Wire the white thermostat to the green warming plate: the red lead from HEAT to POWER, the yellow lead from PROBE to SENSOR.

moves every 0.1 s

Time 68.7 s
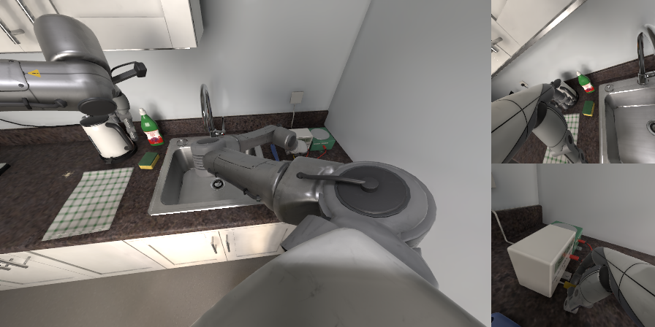C547 R564648410494592539599501513000t518540622i519562624m507548568r489546560e475583335 L415568353500600500564500423104t509510633i525388635m506387635r489387631e384506256

R500498504
hold
R500499500
hold
hold
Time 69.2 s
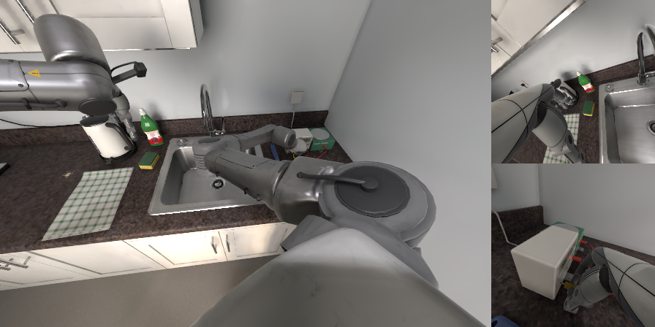C547 R564648412494592540599501513000t518540622i519561623m507548568r489546560e476583335 L415568353500600500564500423104t509510633i525388635m506387635r489387631e383506256

hold
hold
hold
R500498500
R499498502
R499499504t502510497i502491496
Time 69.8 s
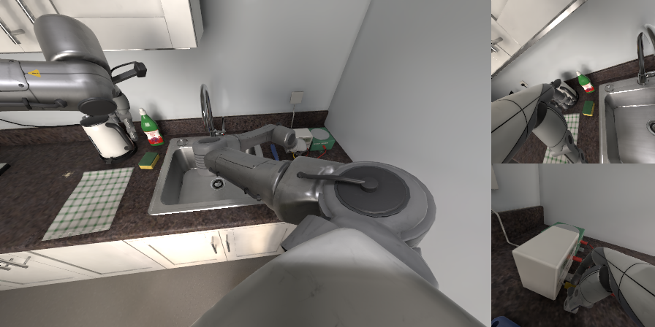C546 R563648413494592539599501513000t518540622i519561623m507548568r489546560e476583336 L415568353500600500564500423104t509510633i525388635m506387635r489387631e384506257

R499499505t502512496i502489495
R499499505t502514494i502487493
R499500505t503516493i503485492
R499499506t503518492i503483491
R498499507t503520491i502481489
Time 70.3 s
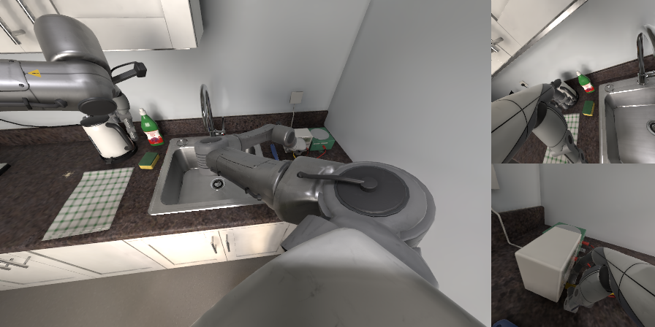C546 R563648415494592539599501512000t518541622i524561623m507548568r489546560e477583337 L415568353500600500564500423104t509510633i525388635m506387635r489387631e383506257

R498499507i498481488
R498499507
R498499506t504520490i502482489
hold
hold
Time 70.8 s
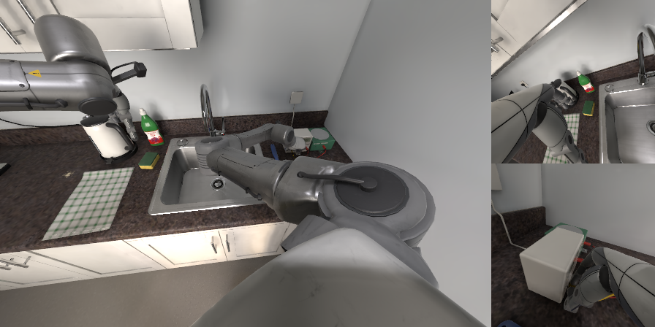C546 R563648416494592539599501512000t518540622i519561623m507548568r489546560e477584337 L415568353500600500564500423104t509510633i525388635m506387635r489387631e383506257

hold
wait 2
R499499500t502511496i502491496
R500499497t500501500i500499500
R500499496t500499500i500501500
R500499495501500500500
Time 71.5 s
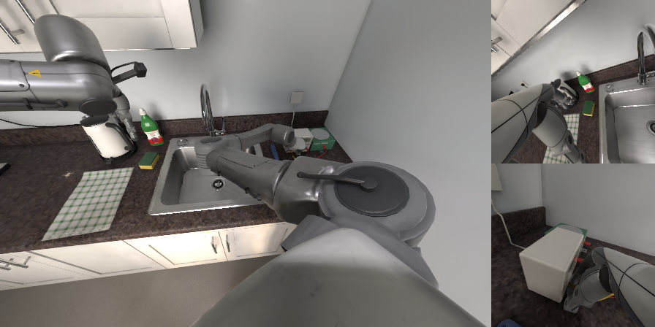C547 R563648415494592540599501513000t518540622i519562623m507548568r489546560e477583336 L415568353500600500564500423104t509510633i525388635m506387635r489387631e384506256

R500499495502501500500t500498500i500501500
R501499495503501500500i500501500
R501501495t499496500i499503500
R500503496502500500500
hold
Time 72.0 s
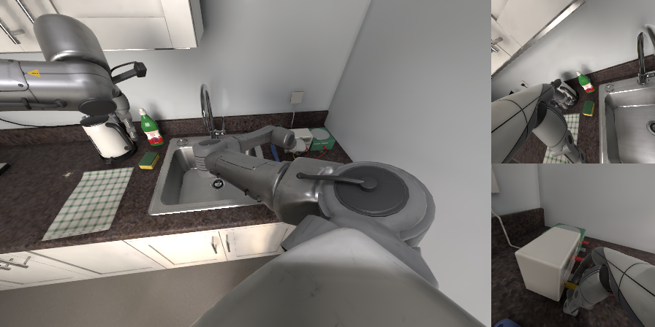C547 R563649414495590543599500512005t517536622i518566623m507548568r489546560e476584335 L415568353500600500564500423104t509510633i525388635m506387635r489387631e384506256

hold
hold
Rt500503500i500497500m499499513r500497512
Rt501505500i501496500
Ri501496500
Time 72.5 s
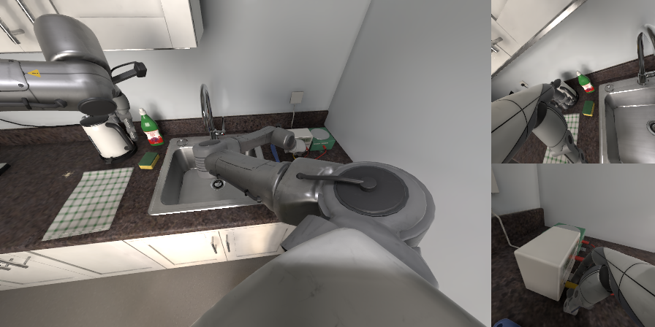C547 R563649414495590544599500512001t518538622i519564624m506547579r489543571e476585335 L415568353500600500564500423104t509510633i525388635m506387635r489387631e384506256

Rt501505500i500501500
Rt500504498i500496498
Rt501511495i502487494m500500497r500500497
Rt502518492i504480489
Rt502519491i504480488m500500496r500500497
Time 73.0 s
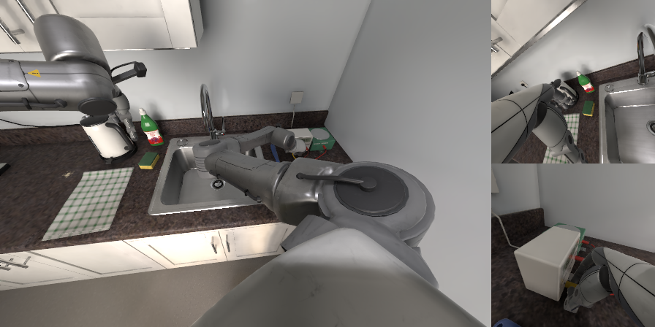C547 R563649414495590544599500512000t518541622i519563623m507547577r489543569e476585335 L415568353500600500564500423104t509510633i525388635m506387635r489387631e384506256

Rt502520492i504480489m500500497r500500497
Rt502519492m500500497r500500497
Rt502519492m500500497r500500497
Rt502519492m500500497r500501497
Rt502519492m500500497r500501497
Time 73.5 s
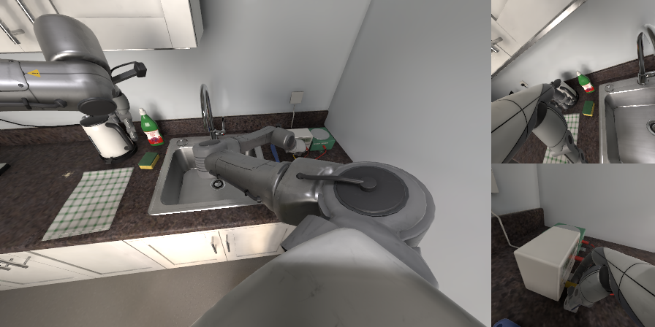C547 R563649414495590544599500512000t518541622i519563623m507547572r489544564e476585335 L415568353500600500564500423104t509510633i525388635m506387635r489387631e383506256

R500499500t502519492m500500497r500501497
R500499501t502519492m500500497r500501497
R500498503t502519492m500501497
R499498505t502519491r500501499
R499499506t502519491r500501499
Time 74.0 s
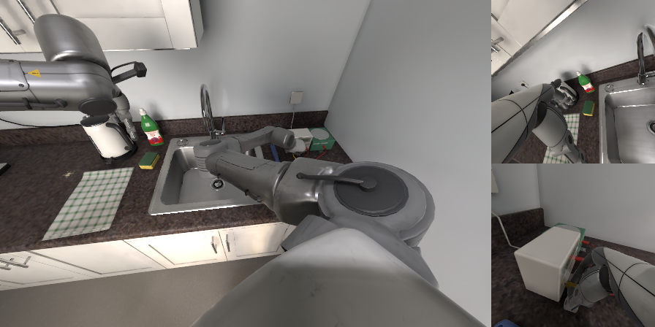C546 R563649415495590543599500511000t518541621i519562623m507548568r489546561e476585336 L415568353500600500564500423104t509510633i525388635m506387635r489387631e384506257

R499499507t502519492
R499499508t502519492
Rt502519492
Rt502519492
R499498504t502520491
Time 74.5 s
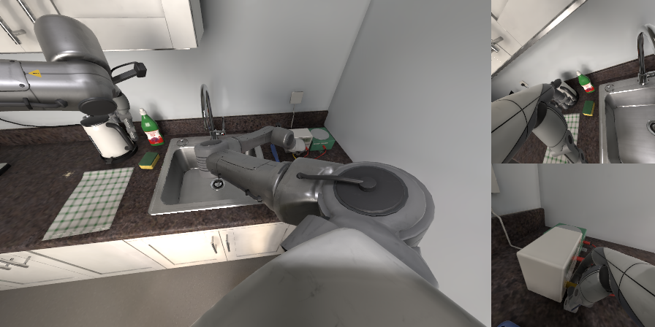C546 R563649416495590544599500511000t518541621i519562623m507548568r489546560e477585336 L415568353500600500564500423104t509510633i525388635m506387635r489387631e384506257

Rt502520491
R499498503t502519492
R500498501t502519492
R500499499t502519492
R500499497t502520491e498498500
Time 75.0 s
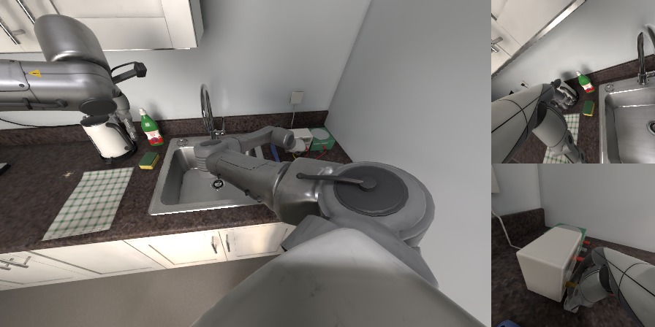C546 R563649415495590544599500512000t518541621i519562623m507548568r489546560e477585335 L415568353500600500564500423104t509510633i525388635m506387635r489387631e384506257

R500498496t502519491e498498500
Rt502519492e499500499
Rt502519492
Rt502519492
Rt502519491
R500498498t501510496i502490495
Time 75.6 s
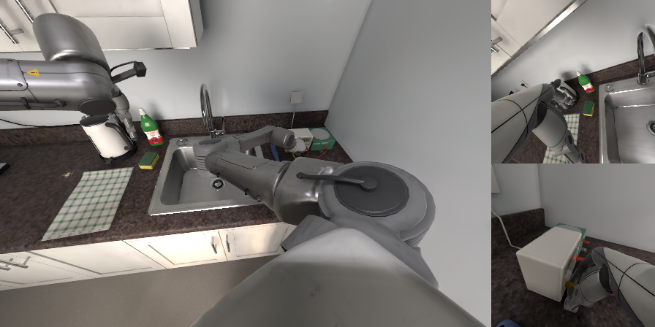C547 R563649414495590544599500512000t518541622i520563623m507548568r489546560e476584335 L415568353500600500564500423104t509510633i525388635m506387635r489387631e383506256

Rt500499500i500499500
R500498499i499500500
Ri499500500
Rt500500499i500500499
Rt500499499i501501499
Rt499497499i500503499
R500498498
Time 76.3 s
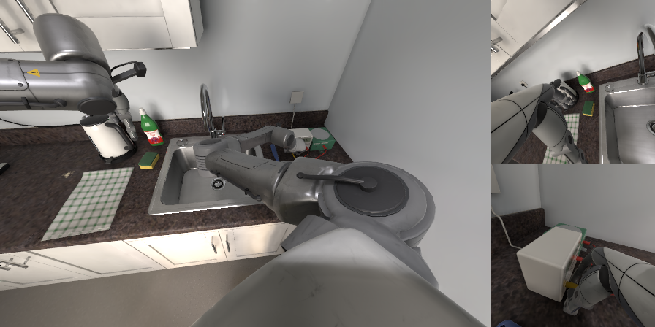C547 R563649415495590544599500512004t518537621i519566623m507548568r489546560e476584335 L415568353500600500564500423104t509510633i525388635m506387635r489387631e384506256

R501493496t500498500m500500501r500499501
R502484493t500499501i500500501m500499506r500498505
R504477489500503500500t500499501m500498508r500497507
R506473484500507500500i500499500m500499508r500498507
R508474482500511499500m500500506r500500506
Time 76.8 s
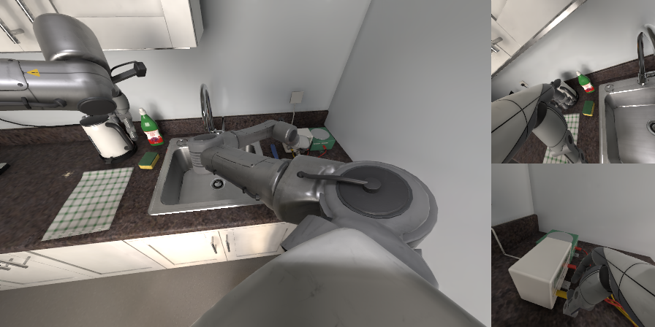C547 R565639410498590544600500505005t517535622i519567624m507547577r489543568e474580335 L415568353500600500564500423104t509510633i525388635m506387635r489387631e384506256

R510477481500514499500t500499500i499500500m500500502e494491498
R512481481500517500500m500500502
R514484481500518500500r500500501
R517488481500518500500
R520490481500517500500m500501501
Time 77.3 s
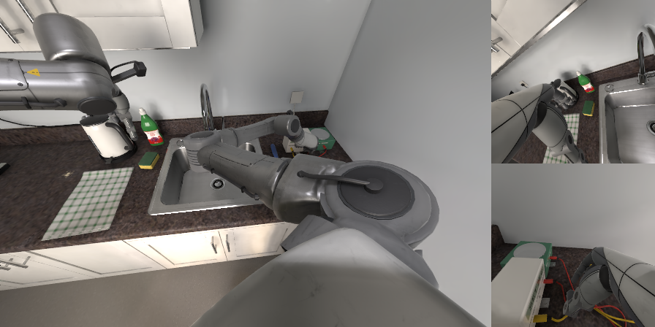C547 R573630400512590543596500474006t517535622i518567624m507546579r489544571e472577334 L415567353500600500564500423104t509510633i525388635m506387635r489387631e384506256

R522492483499517500500
R523494484499518500500
R523496485500518499500e514507510
R524498486500517499500e516506512
R524501487500517500500
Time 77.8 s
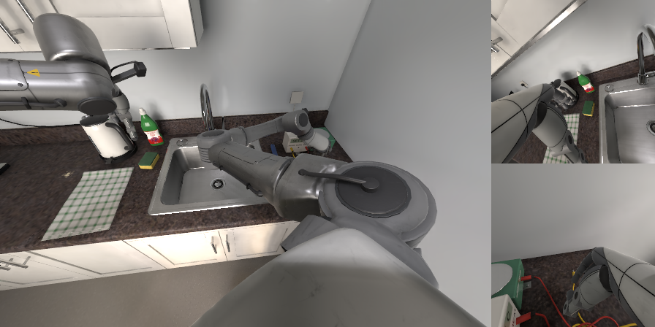C547 R587629392525590536583500444007t517534622i518567624m507547580r489544571e479580340 L415567353500600500564500423104t509510633i525388635m506387635r489387631e384506256

R524504487500517500500
R522507487500517500500
R521510486500517500500
R519512486500517500500
R517516487500517500500e522509510
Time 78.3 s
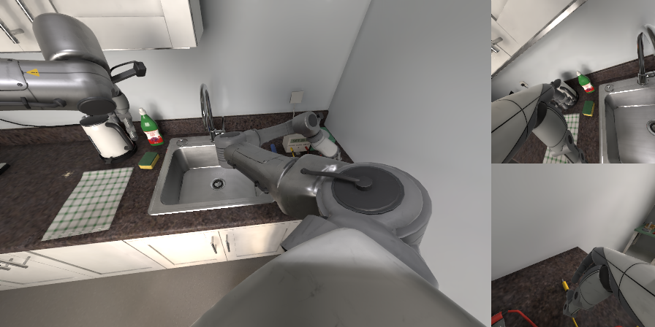C547 R598635385536590526560499420007t517534622i518567624m507547580r489544571e490586346 L415567353500600500564500423104t509510633i525388635m506387635r489387631e383506256

R515519488500517500500
R513520488500517500500
R511521489500516500500
R509522491500515501500
R507517493500511501500
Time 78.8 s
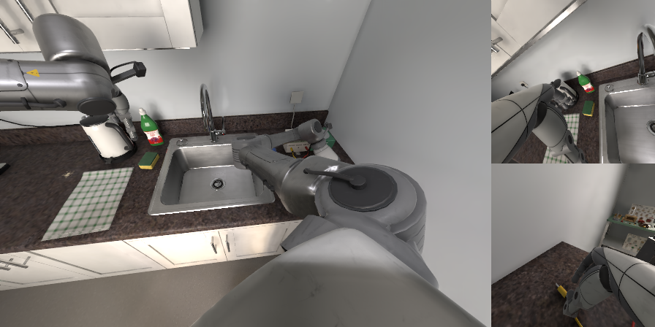C547 R605647379542590514533499406007t517534622i518567624m507547580r489544571e502592349 L415568353500600500564500423104t509510633i525388635m506387635r489387631e383506256

R503507496
hold
hold
hold
R505503502501500500500t500498500i500501500
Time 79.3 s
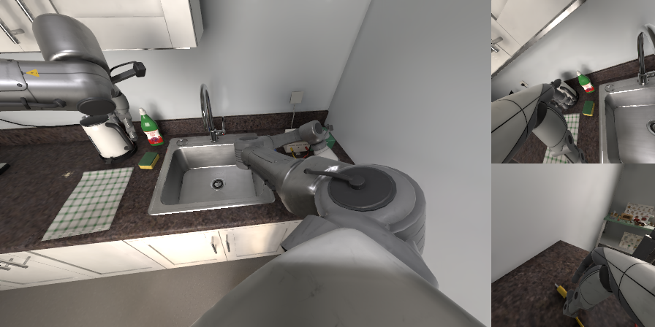C547 R605648379542590513531499405007t517534622i518567624m507547580r489544571e504593350 L415568353500600500564500423104t509510633i525388635m506387635r489387631e383506256

R510507504
R510511503e512503504
R506512501e509503502
R501510500e505505499
R500508498501500500500
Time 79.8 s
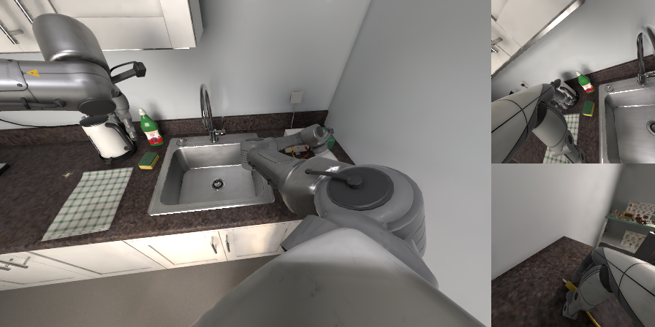C547 R609654381542590514531500405009t517533622i518568624m507547580r489544571e509595351 L415568353500600500564500423104t509510633i525388635m506387635r489387631e383506256

R499506498
R500503499
R500502499i500501500
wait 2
Rt500500501i499501501
Ri499500501
Rt501503501i500496501
